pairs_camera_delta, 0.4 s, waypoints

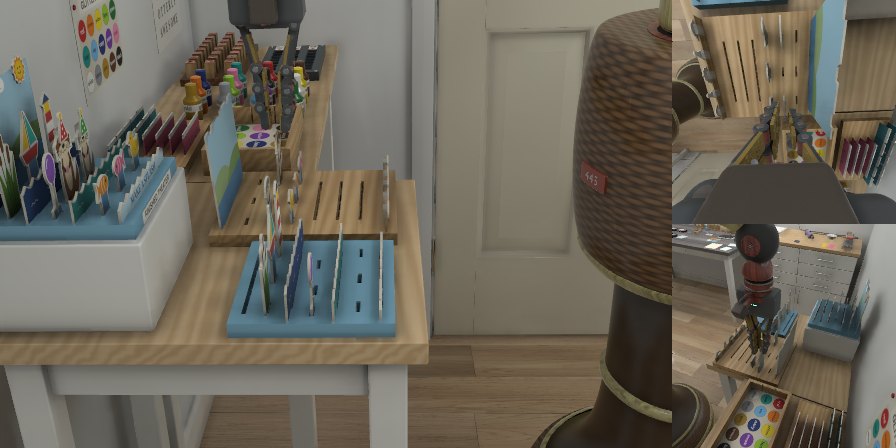R -79 -145 1112, 4 90 43, -100 2 7, 13. Camera 1261, -4 -90 -43

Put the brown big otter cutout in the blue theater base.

position x=+0 y=+24 z=+11
